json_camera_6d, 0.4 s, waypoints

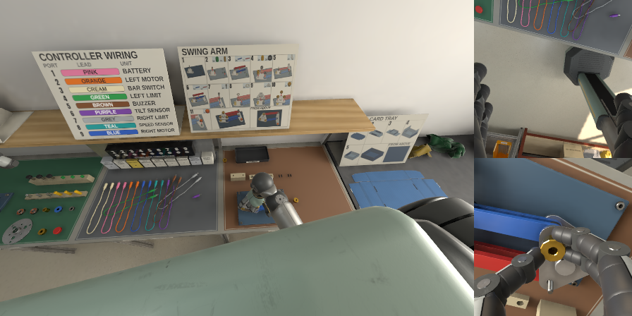R 92 219 757, 0 56 83, -88 39 -26, 16, tips 0 -17 144, 23 8 146, 0 17 146, -23 78 144. L -486 21 269, 0 56 83, 97 -19 13, 126, tips 0 76 145, 23 -74 147, 0 -74 147, -23 -74 147. Base. Head -13 56. Camera 1638, 0 -56 -83
{"right": {"position": [0.092, 0.219, 0.757], "rotation": [0.471, 0.731, -0.494, -0.882, 0.392, -0.260], "gripper": 0.016, "thumb": [0.000, -0.017, 0.144], "index": [0.023, 0.008, 0.146], "middle": [0.000, 0.017, 0.146], "ring": [-0.023, 0.078, 0.144]}, "left": {"position": [-0.486, 0.021, 0.269], "rotation": [-0.225, -0.806, 0.547, 0.974, -0.187, 0.126], "gripper": 0.126, "thumb": [0.000, 0.076, 0.145], "index": [0.023, -0.074, 0.147], "middle": [0.000, -0.074, 0.147], "ring": [-0.023, -0.074, 0.147]}, "base": [0.000, 0.000, 0.000], "head": [-0.227, 0.976]}

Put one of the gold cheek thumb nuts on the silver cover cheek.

{"right": {"position": [0.098, 0.220, 0.756], "rotation": [-0.413, 0.756, -0.508, -0.911, -0.343, 0.230], "gripper": 0.001, "thumb": [0.000, 0.008, 0.132], "index": [0.023, -0.009, 0.136], "middle": [0.000, -0.004, 0.136], "ring": [-0.023, 0.078, 0.145]}, "left": {"position": [-0.486, 0.021, 0.269], "rotation": [-0.225, -0.807, 0.546, 0.974, -0.187, 0.126], "gripper": 0.126, "thumb": [0.000, 0.076, 0.145], "index": [0.023, -0.074, 0.147], "middle": [0.000, -0.074, 0.147], "ring": [-0.023, -0.074, 0.147]}, "base": [0.000, 0.000, 0.000], "head": [-0.225, 0.976]}
